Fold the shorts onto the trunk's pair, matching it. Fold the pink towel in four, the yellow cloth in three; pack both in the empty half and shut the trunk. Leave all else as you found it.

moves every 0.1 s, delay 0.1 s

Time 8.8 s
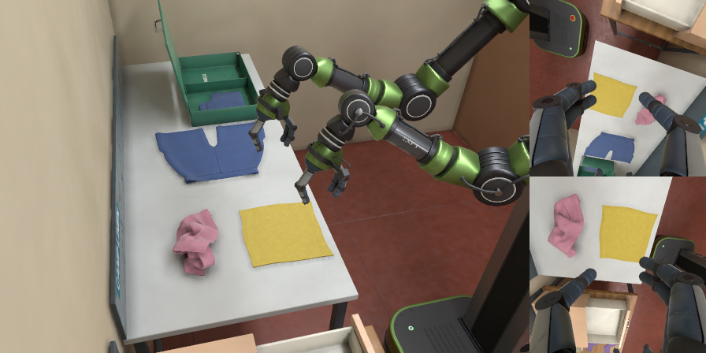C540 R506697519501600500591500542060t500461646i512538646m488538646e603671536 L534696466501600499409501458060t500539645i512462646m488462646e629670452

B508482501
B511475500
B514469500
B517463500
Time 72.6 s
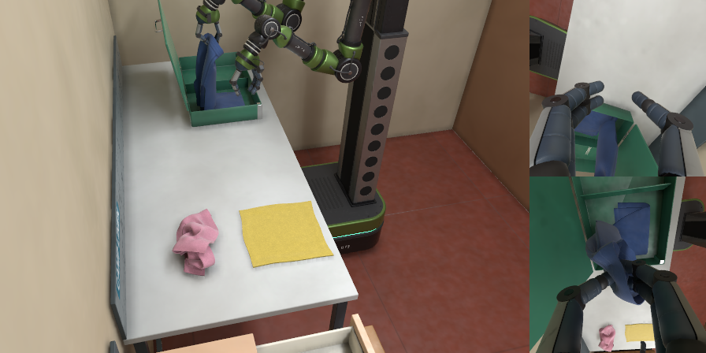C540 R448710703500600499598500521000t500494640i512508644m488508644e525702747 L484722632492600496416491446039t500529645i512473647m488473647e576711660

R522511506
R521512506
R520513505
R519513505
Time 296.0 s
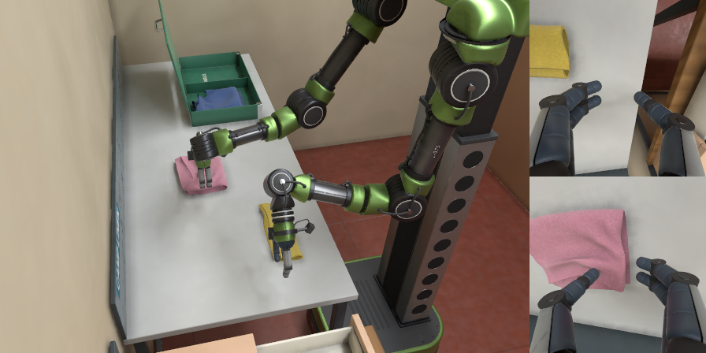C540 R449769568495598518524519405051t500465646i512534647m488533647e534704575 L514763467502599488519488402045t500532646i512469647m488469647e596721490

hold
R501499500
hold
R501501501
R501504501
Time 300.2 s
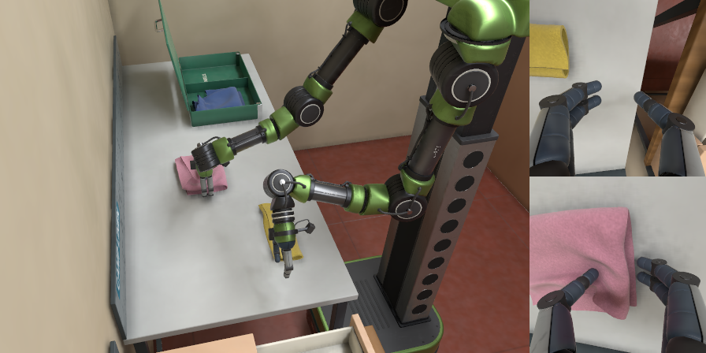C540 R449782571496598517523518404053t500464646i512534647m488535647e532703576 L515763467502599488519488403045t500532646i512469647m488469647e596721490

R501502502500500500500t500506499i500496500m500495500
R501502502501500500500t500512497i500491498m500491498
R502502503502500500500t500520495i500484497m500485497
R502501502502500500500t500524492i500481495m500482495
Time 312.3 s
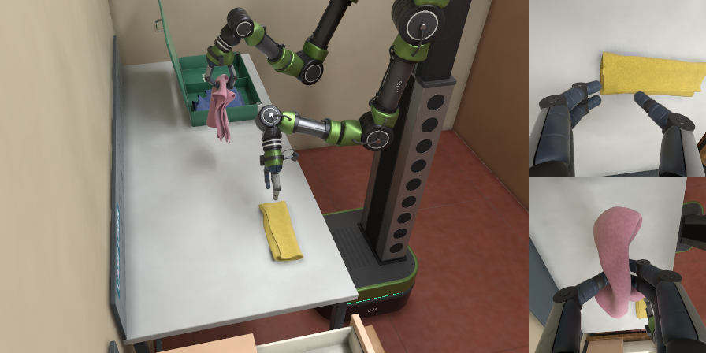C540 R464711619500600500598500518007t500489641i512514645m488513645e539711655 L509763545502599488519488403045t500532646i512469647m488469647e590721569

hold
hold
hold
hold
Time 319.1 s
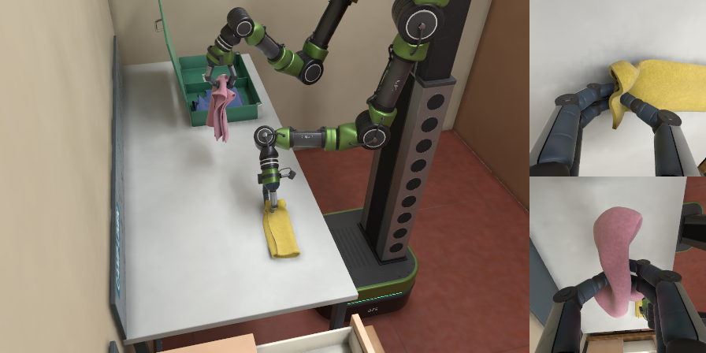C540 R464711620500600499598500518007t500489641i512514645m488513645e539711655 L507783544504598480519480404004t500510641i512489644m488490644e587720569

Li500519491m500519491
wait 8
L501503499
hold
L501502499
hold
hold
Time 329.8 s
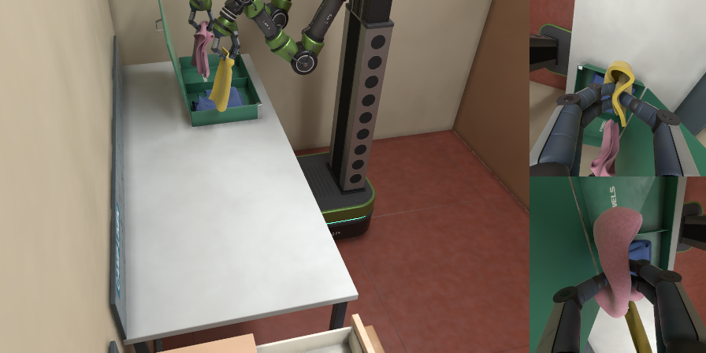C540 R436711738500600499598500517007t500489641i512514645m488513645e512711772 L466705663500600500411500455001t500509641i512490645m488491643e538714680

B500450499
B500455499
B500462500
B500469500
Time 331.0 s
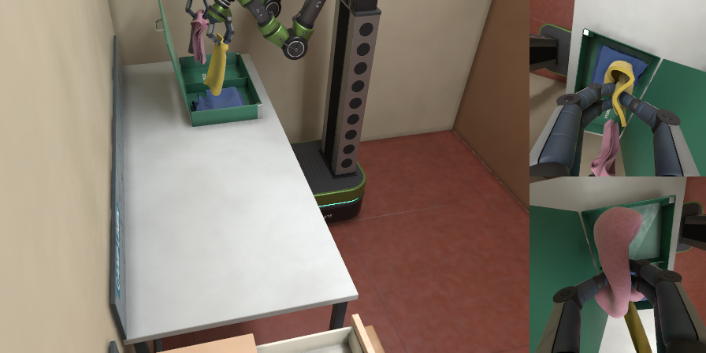C540 R429711769500600500598500517007t500489641i512514645m488513645e505711804 L459705695500600501411500455001t500509641i512490645m488491643e531714711

hold
hold
hold
hold
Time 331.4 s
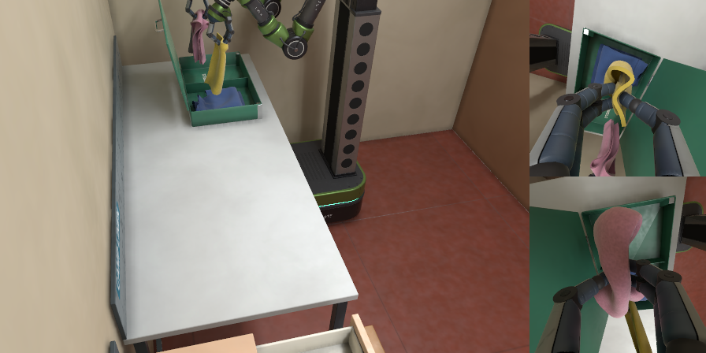C540 R429711769500600499598500517007t500489641i512514645m488513645e505711804 L458705695500600500411500455001t500509641i512490645m488491643e531714711

hold
hold
hold
hold
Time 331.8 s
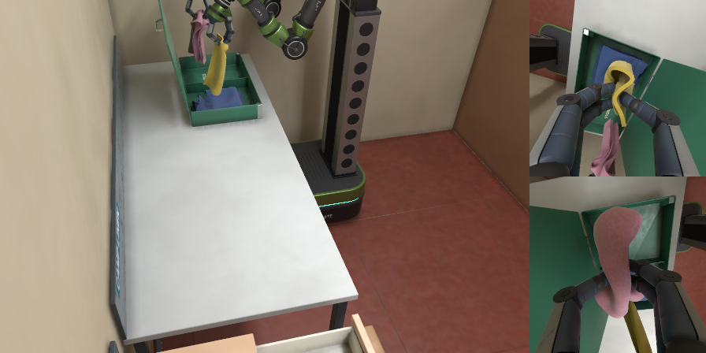C540 R429711769500600500598500517007t500489641i512514645m488513645e505711804 L459705695500600501411500455001t500509641i512490645m488491643e531714711

hold
hold
hold
hold
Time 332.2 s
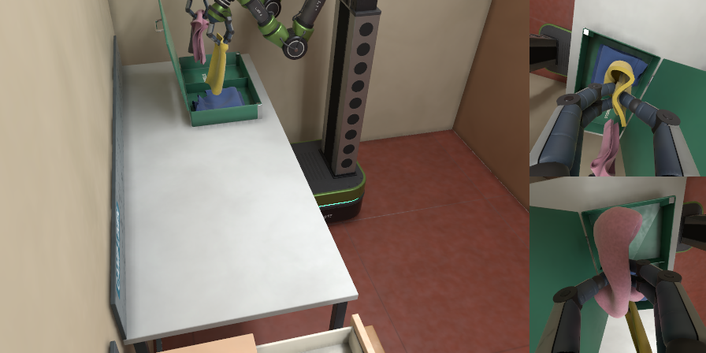C540 R429711769500600499598500517007t500489641i512514645m488513645e505711804 L459705695500600501411500455001t500509641i512490645m488491643e531714711

hold
hold
hold
hold
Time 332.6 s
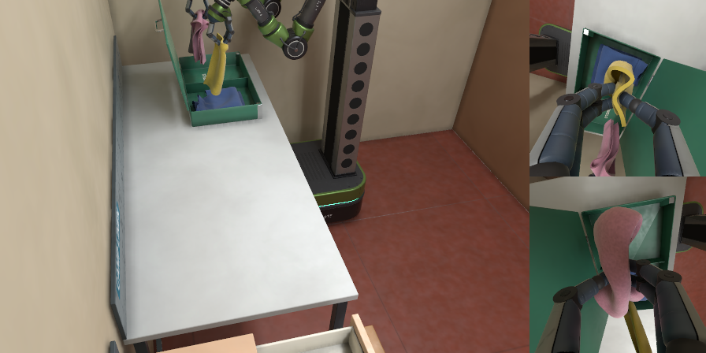C540 R429711769500600499598500517007t500489641i512514645m488513645e505711804 L459705695500600501411500455001t500509641i512490645m488491643e531714711

hold
hold
hold
hold
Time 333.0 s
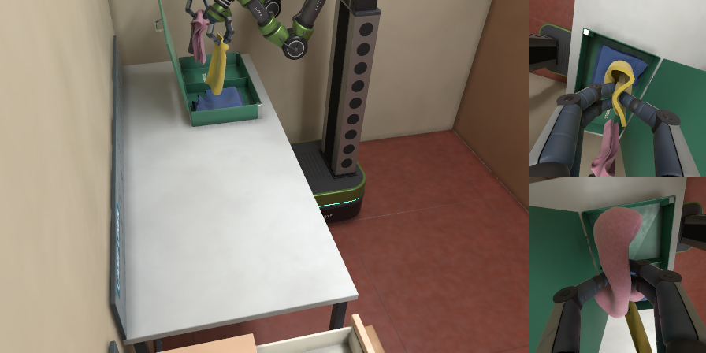C540 R429711769500600500598500517007t500489641i512514645m488513645e505711804 L459705695500600501411500455001t500509641i512490645m488491643e531714711

hold
hold
hold
R497504498500500500500
R493508496500501500500
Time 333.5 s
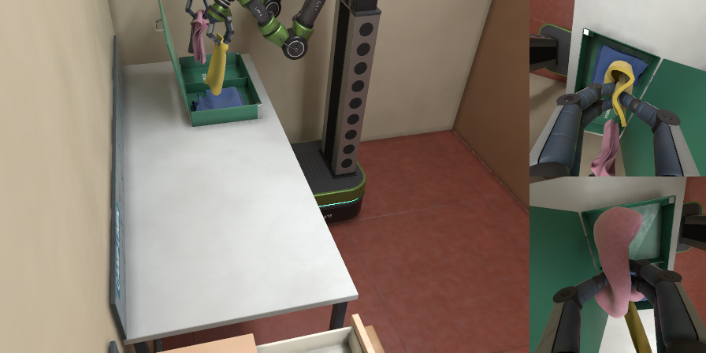C540 R429711769500600499598500517007t500489641i512514645m488513645e505711804 L459705695500600501411500455001t500509641i512490645m488491643e531714711

R489513494500502500500
R489515494500502500500
R490517494500502501500
R491518495500502501500
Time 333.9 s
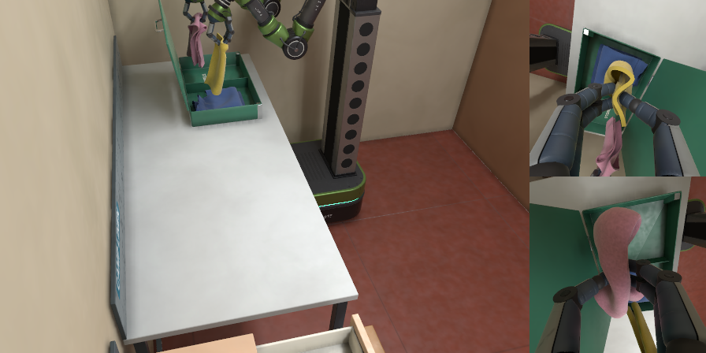C540 R426715768501600500599500515007t500489641i512514645m488513645e505711804 L459705695500600501411500455001t500509641i512490645m488491643e531714711

R494520496500503501500
R497522497500503500500
R499524498
R500526499500502500500
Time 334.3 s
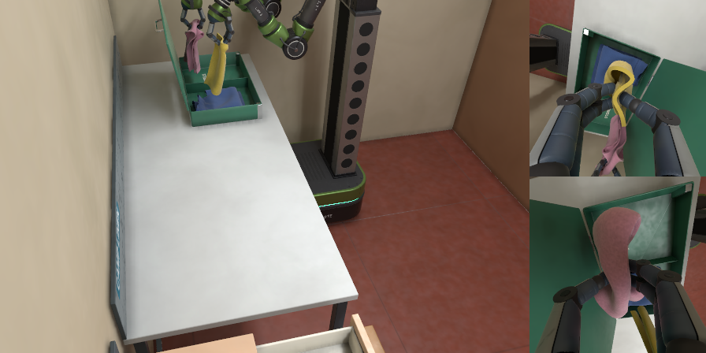C540 R423721766500600500599500512007t500489641i512514645m488513645e506711804 L459705695500600501411500455001t500509641i512490645m488491643e531714711

R500527499
R501527499500502501500
R502525500
R504524501
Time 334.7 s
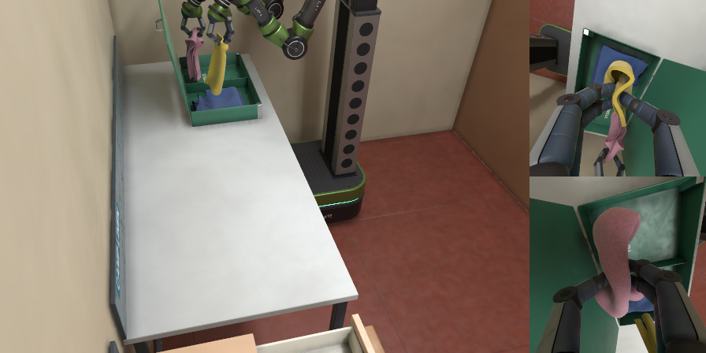C540 R423731765500600500600500510007t500489641i512514645m488513645e508713805 L459705695500600501411500455001t500509641i512490645m488491643e531714711

R507521502
R511521503500499500500
R513519504
R515518504
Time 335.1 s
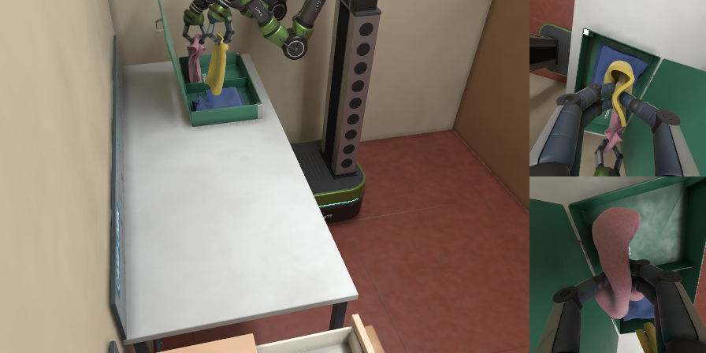C540 R425739766500600500600500509007t500489641i512514645m488513645e513715807 L459705695500600501411500455001t500509641i512490645m488491643e531714711

R515517504500499501500
R515516504499498501500
R514515504499497502500
R514514504
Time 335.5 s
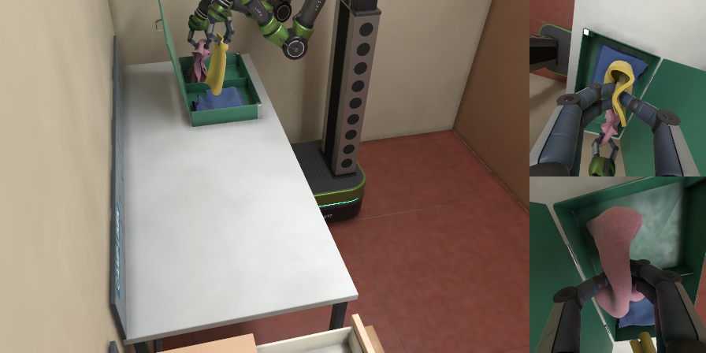C540 R429746767499600500599501510007t500489641i512514645m488513645e518717810 L459705695500600501411500455001t500509641i512490645m488491643e531714711

R514513504500498502500
R514513504500498501500
R514511504500497501500
R512509503
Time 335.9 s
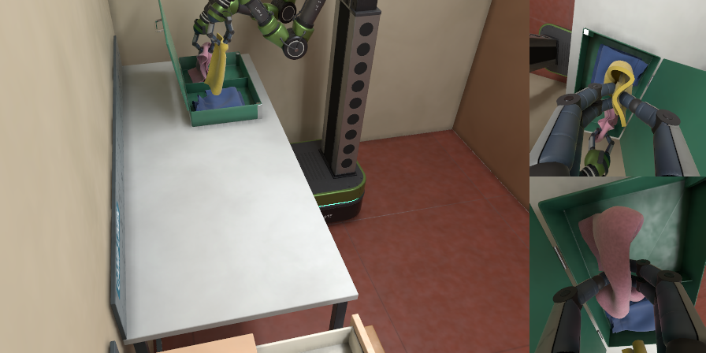C540 R433750768498600499599502513007t500489641i512514645m488513645e524719813 L459705695500600501411500455001t500509641i512490645m488491643e531714711

R509506502500498501500
hold
hold
hold
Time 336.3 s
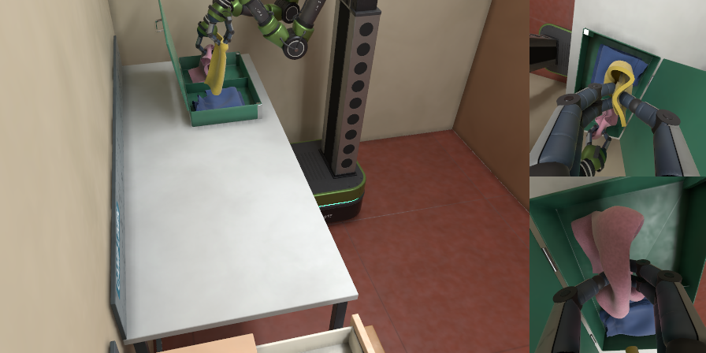C540 R437753769497600499599503515007t500489641i512514645m488513645e528720815 L459705695500600501411500455001t500509641i512490645m488491643e531714711

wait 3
R501500501
hold
hold
R504503501
R508506502500499501500
R511509502
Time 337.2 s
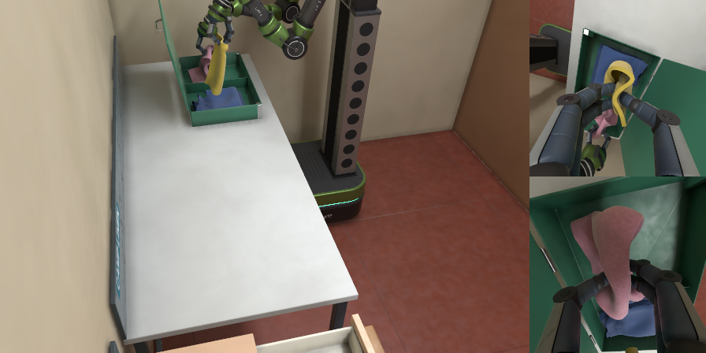C540 R437754769497600499599503515007t500489641i512514645m488513645e528720815 L458705695500600501411500455001t500509641i512490645m488491643e531714711

R512511503499498502500
R513512503
R514514504499498502500
R514514504
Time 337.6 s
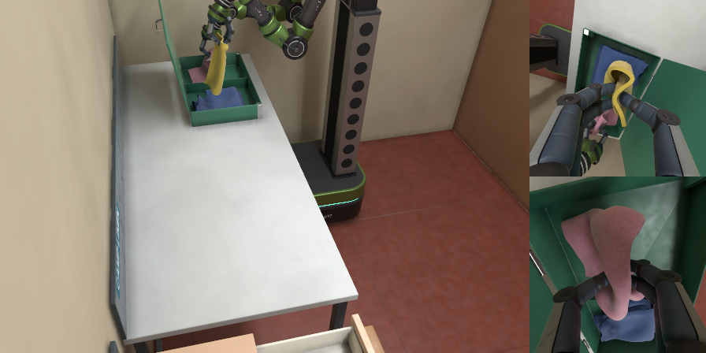C540 R440757770495600499599505516007t500489641i512514645m488513645e532721818 L459705695500600501411500455001t500509641i512490645m488491643e531714711

R515515504500498502500
R515515504500498502500
R515517504500498502500
R515517504
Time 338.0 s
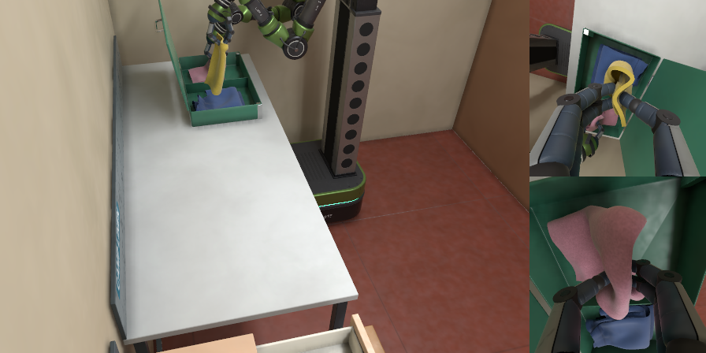C540 R445763771494600498598507518007t500489641i512514645m488513645e538721821 L459705695500600501411500455001t500509641i512490645m488491643e531714711

R514518504499498502500
R514518503
R513517503499498502500
R512516503500499502500
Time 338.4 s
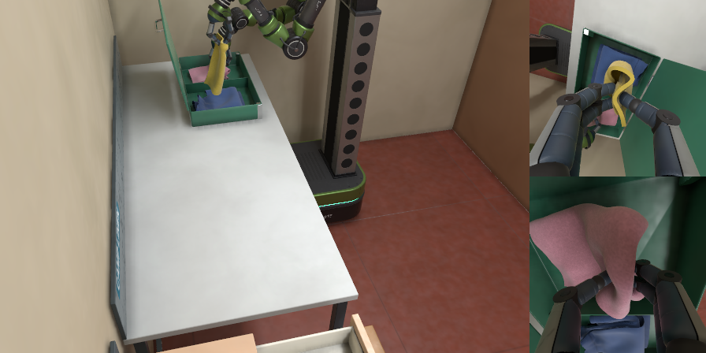C540 R450769772492600498598509520007t500489641i512514645m488513645e543722824 L459705695500600501411500455001t500509641i512490645m488491643e531714711

R511514503
R510513503
R509512502
R508511502
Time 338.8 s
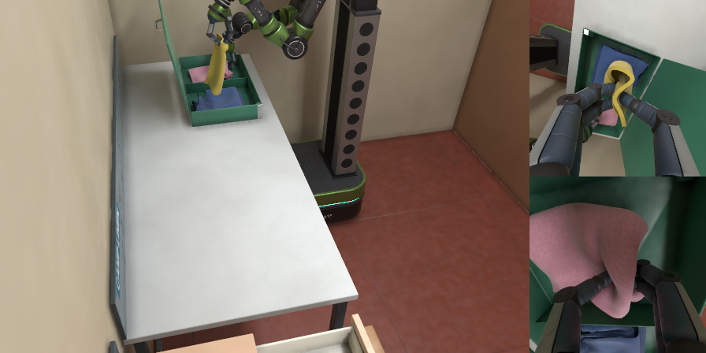C540 R453774773490599498597510520007t500489641i512514645m488513645e547721827 L459705695500600500411500455001t500509641i512490645m488491643e531714711

R507510502
R506508502
R505507501
hold
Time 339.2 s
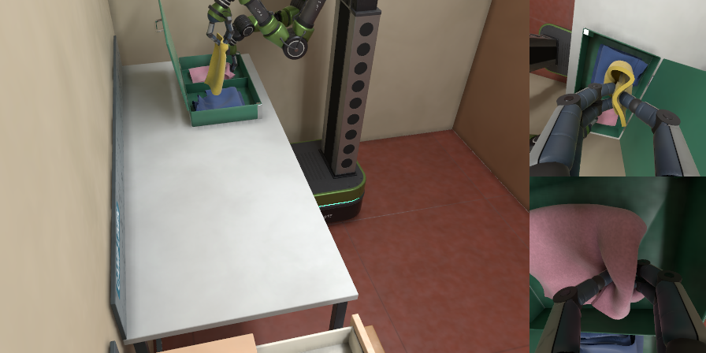C540 R455778773490599498597510520007t500489641i512514645m488513645e548721828 L459705695500600501411500455001t500509641i512490645m488491643e531714711

hold
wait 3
L501499504500501500500
L500499509
L499499515500502500500
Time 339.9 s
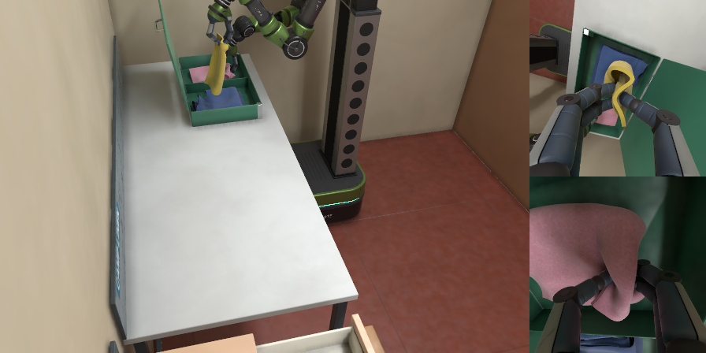C540 R456778773490599497597511520007t500489641i512514645m488513645e549721829 L459705695500600501411500455001t500509641i512490645m488491643e531714711

R501501501 L498500519500503500500
L498500524500504500500
L497500527500505500500
L497499531500505500500
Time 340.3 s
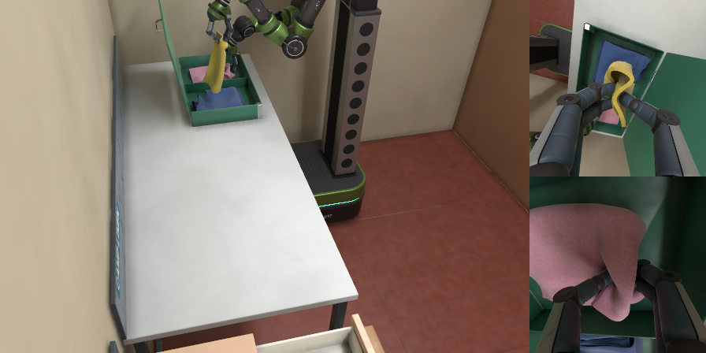C540 R456778773490599497597511520007t500489641i512514645m488513645e549721829 L458705701500600500409500458001t500509641i512490645m488491643e531714713

L497499532500505500500
L497499533500505501500
L497500533500505501500
L497500532500505500500
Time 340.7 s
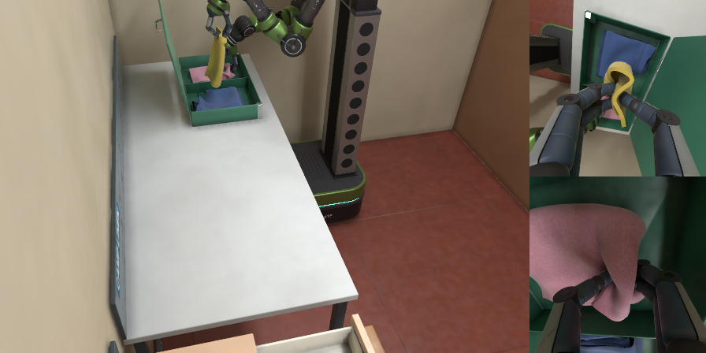C540 R456778773490599497597511520007t500489641i512514645m488513645e549721829 L457705711500600500407500463001t500509641i512490645m488491643e530714717

L497500531500505500500
L497499528500505500500
L497499525
L498499519500503500500
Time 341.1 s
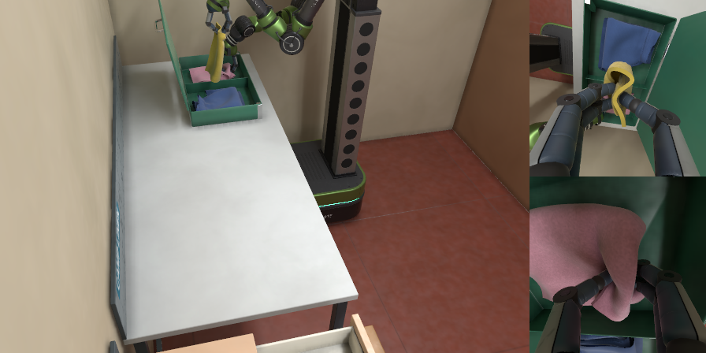C540 R456778773490599497597511520007t500489641i512514645m488513645e549721829 L456705721500600500405500468001t500508641i512490645m488491643e530713721

L499499514
L500499509501502500500
hold
hold
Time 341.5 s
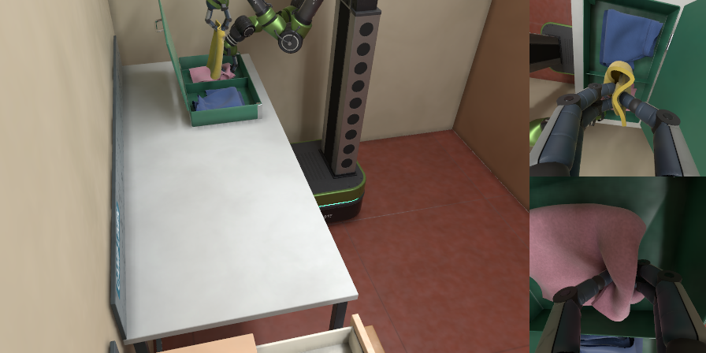C540 R456778773490599497597511520007t500489641i512514645m488513645e549721829 L455705727500600500404500471001t500508641i512490645m488491643e529713723

hold
hold
hold
hold
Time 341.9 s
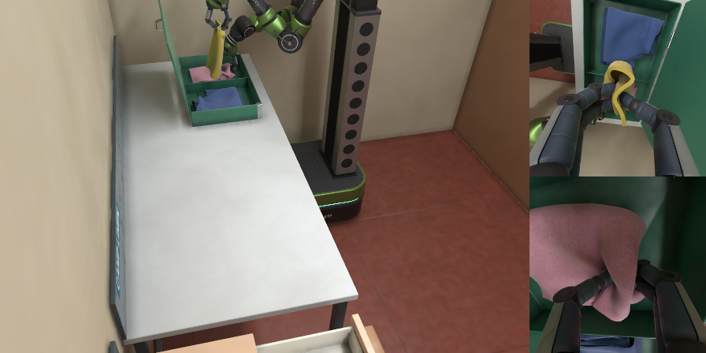C540 R456778773490599497597511520007t500489641i512514645m488513645e549721829 L455705728500600501404500471001t500508641i512490645m488491643e529713723

L502499499
hold
hold
hold
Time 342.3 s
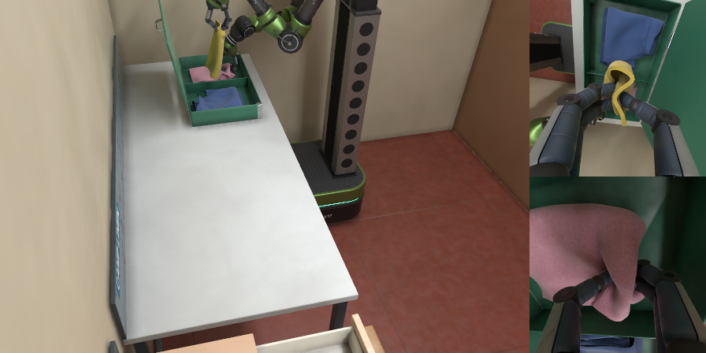C540 R456778773490599497597511520007t500489641i512514645m488513645e549721829 L455705728500600501404500471001t500508641i512490645m488491643e529713723

hold
hold
hold
L501499501499500501500
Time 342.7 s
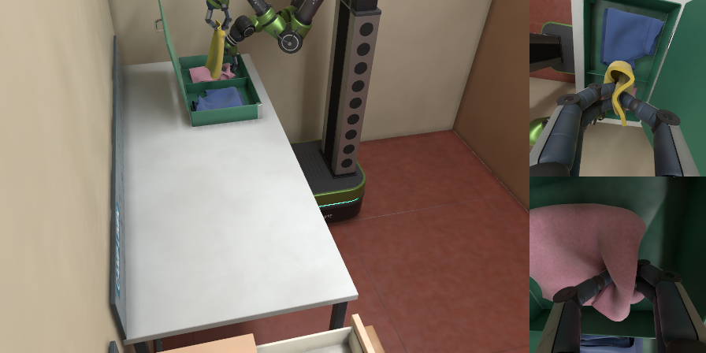C540 R456778773490599497597511520007t500489641i512514645m488513645e549721829 L455705728500600501404500471001t500508641i512490645m488491643e529713723

hold
hold
hold
hold
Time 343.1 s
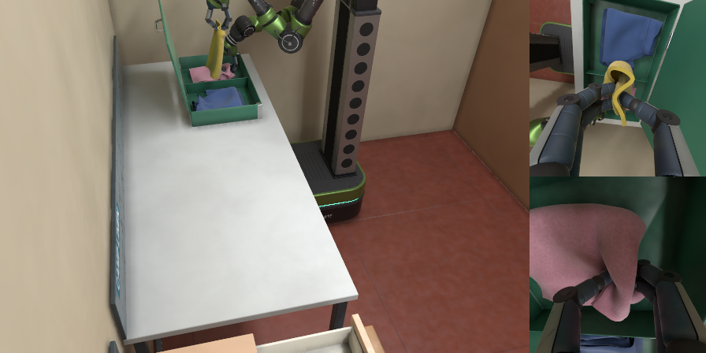C540 R456778773490599497597511520007t500489641i512514645m488513645e549721829 L455705728500600500404500471001t500508641i512490645m488491643e529713723

L497500499
L493500499
L486499498
L482499497
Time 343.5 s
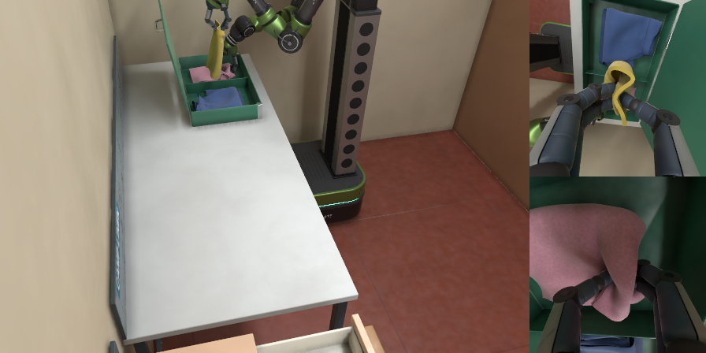C540 R456778773490599497597511520007t500489641i512514645m488513645e549721829 L454705727500600500404500471001t500508641i512490645m488491643e529713723

L477499497
L474499496
L472499496
L471499496
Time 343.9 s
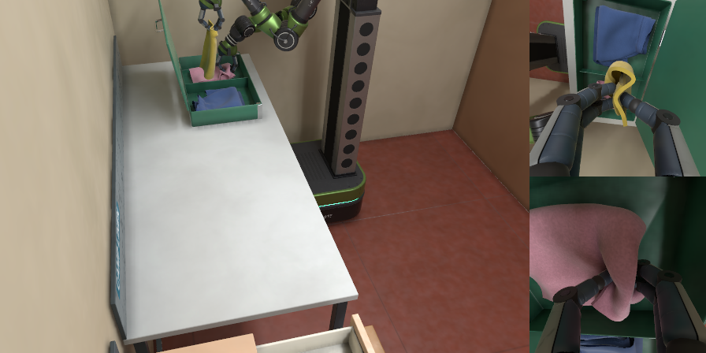C540 R456778773490599497597511520007t500489641i512514645m488513645e549721829 L446705727500600500404500471001t500508641i512490645m488491643e524710723

L471499496
L471499496
L474499496
L477499497
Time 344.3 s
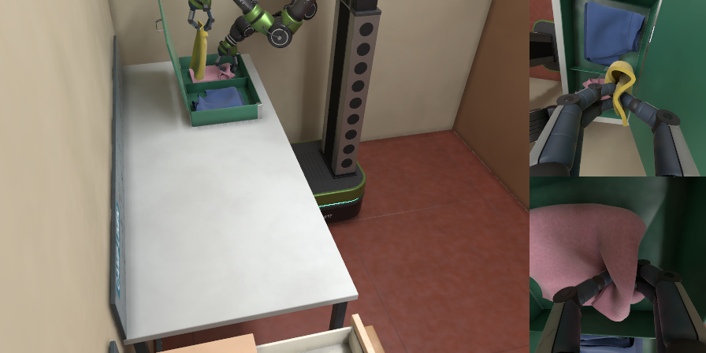C540 R456778773490599497597511520007t500489641i512514645m488513645e549721829 L436705725500600500404500471001t500508641i512490645m488491643e517706723

L482499498
L486499499
L492499499
hold
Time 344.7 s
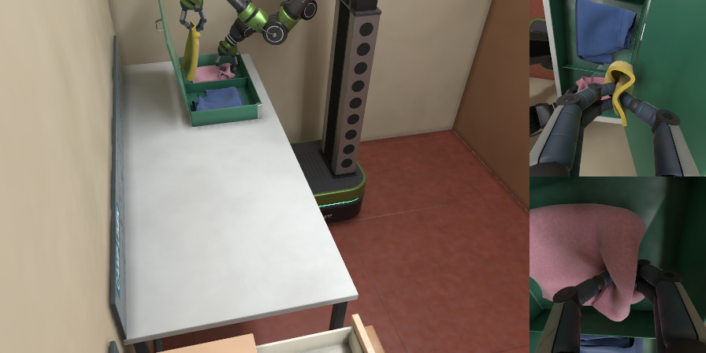C540 R456778773490599497597511520007t500489641i512514645m488513645e549721829 L429705724500600500404500471001t500508641i512490645m488491643e513703723

hold
hold
hold
hold
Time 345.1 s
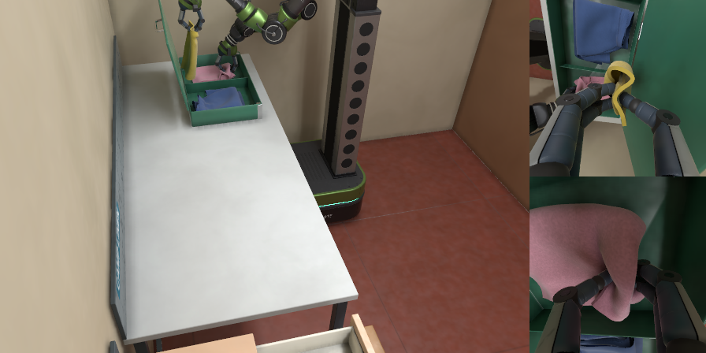C540 R456778773490599497597511520007t500489641i512514645m488513645e549721829 L428705724500600500404500471001t500508641i512490645m488491643e512703723

hold
hold
hold
hold
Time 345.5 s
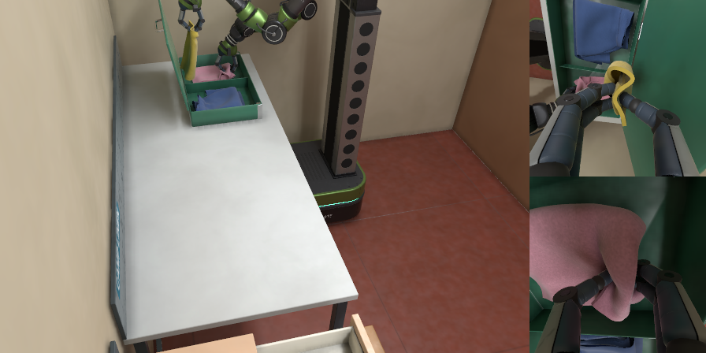C540 R456778773490599497597511520007t500489641i512514645m488513645e549721829 L428705724499600500404499471001t500508641i512490645m488491643e512703723

R502499500501499496500
R503498500502500492500t500517492i500483493m500484493
R503496501503500489500t500504499i500495498m500495498
R503495501503500488500t500490504i500506501m500506501
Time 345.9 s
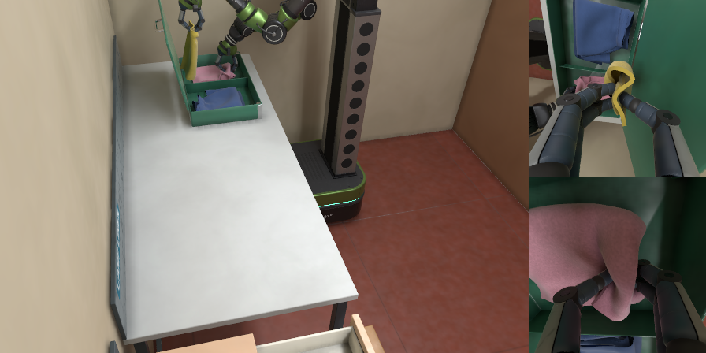C540 R456778773493600498598507520007t500489641i512514645m488513645e548721828 L428705724499600500404499471001t500508641i512490645m488491643e512703723

R503494501503500488500t500487504i500509501m500509501
R503494501503500487500t500487504m500508501
R503493501504500487500t500487503i500508501m500508501
R503493500504500487500t500488502i500505500m500505500
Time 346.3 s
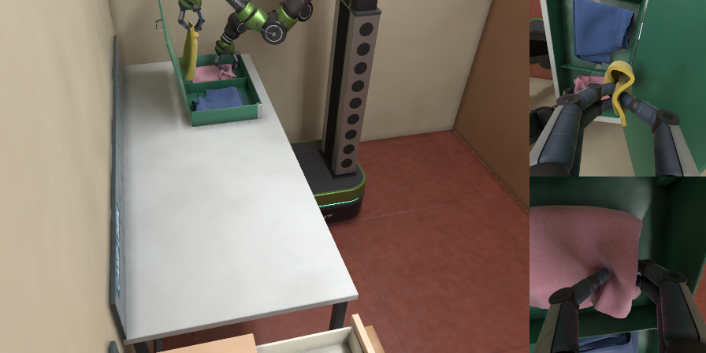C540 R457777774505600501598495520022t500481644i512521646m488520646e543722824 L428705724500600500404499471001t500508641i512490645m488491643e512703723

R503493500504499487500t500490501i500503500
R503494500503500487500t500491500i500502500m500503500
R503494501503500487500t500494500
R503494501503500488500t500495499i500503500m500503500
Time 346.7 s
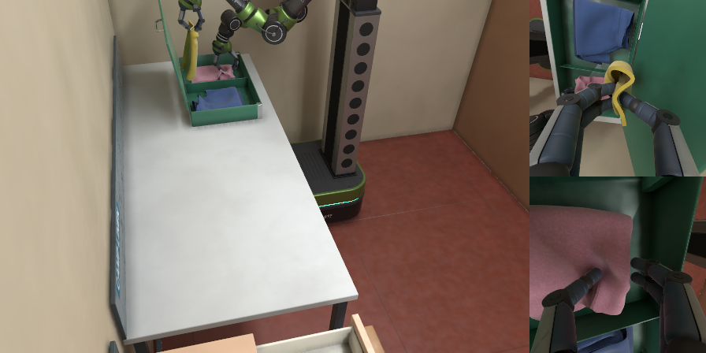C540 R459774774522597505595477520041t500468646i512526647m488526647e536721820 L428705724500600500404499471001t500508641i512490645m488491643e512703723

R503494501503500488500t500498500
R503494501503500489500t500500499
R502496500502500492500t500502500
R502498500t500503500
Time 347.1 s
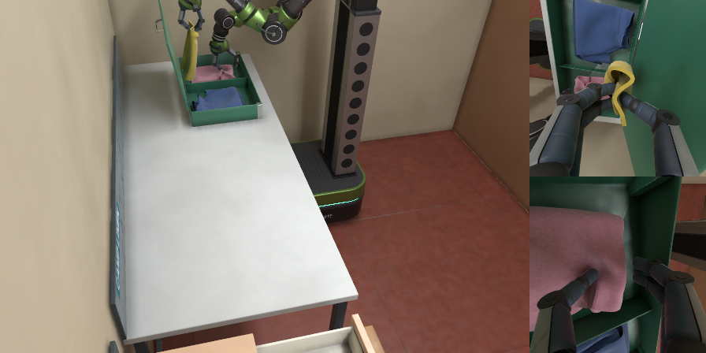C540 R460772774536593508591463518048t500464646i512529647m488528647e530720817 L428705724500600500404499471001t500508641i512490645m488491643e512703723

Rt500504500
Rt500504500
hold
Rt500502500
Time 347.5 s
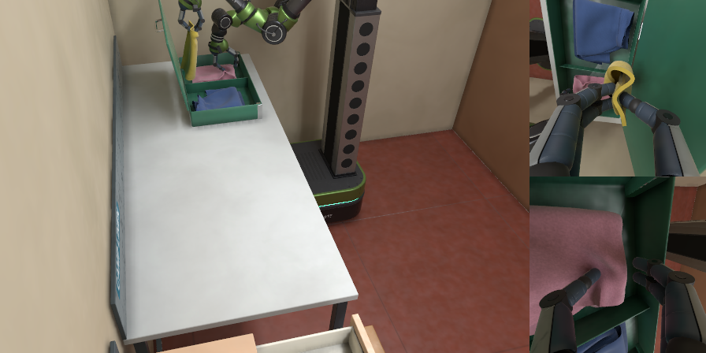C540 R460772774539591509590460518044t500468646i512529647m488529647e529720816 L428705724500600500404499471001t500508641i512490645m488491643e512703723

hold
hold
R501495500
R501490501500500502500
R501485501500501503500
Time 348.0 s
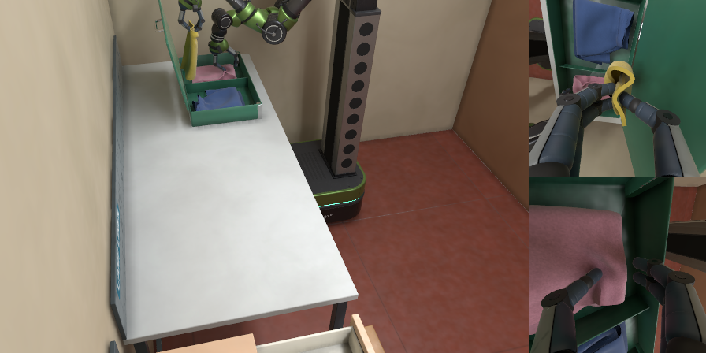C540 R460771774539592509590460518042t500469646i512529647m488529647e529720816 L428705724500600500404500471001t500508641i512490645m488491643e512703723

R501483502500501504500
R501481502500501504500
R501479503499501504500
R501478503499502504500 L501499503
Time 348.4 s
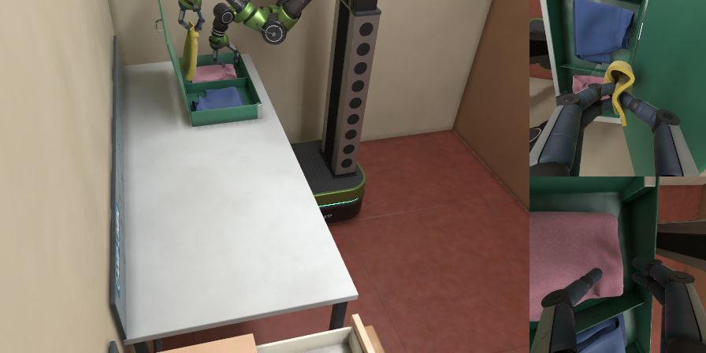C540 R460766775535593509592464517042t500469646i512529647m488529647e530720817 L428705724500600500404499471001t500508641i512490645m488491643e512703723

R501477504499502505500 L501499506
R500476507500504506500 L501499511
R500474511500506507500 L501499514500501500500
R499473517501509507500 L500499518
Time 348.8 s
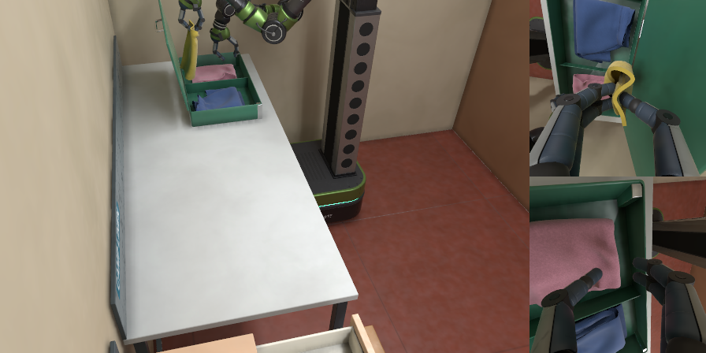C540 R460759776530595507594469516042t500469646i512529647m488529647e532721818 L428705726500600500404500471001t500508641i512490645m488491643e512703724

R498472524501510508500 L500499521
R497473530501511508500 L500499524
R496474534500511508500 L500499527500501500500
R496478536500511508500 L500499528
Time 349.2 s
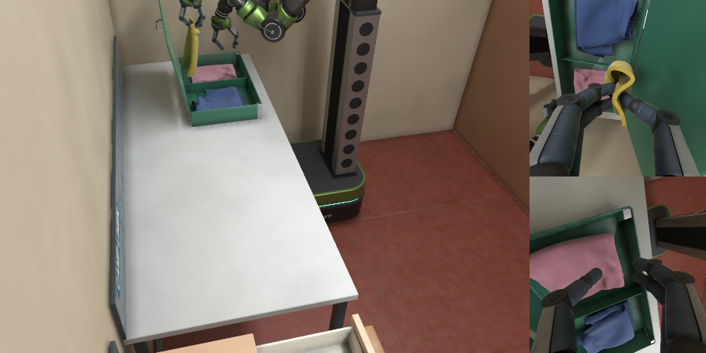C540 R458750783522597505597478505042t500469646i512529647m488529647e535721820 L427705733500600500404500472001t500508641i512490645m488491643e512702727

R495482537501511508500 L500499530
R494486536501512507500 L500500531500501500500
R494490534501513506500 L500499531
R493492534501514505500 L500499531
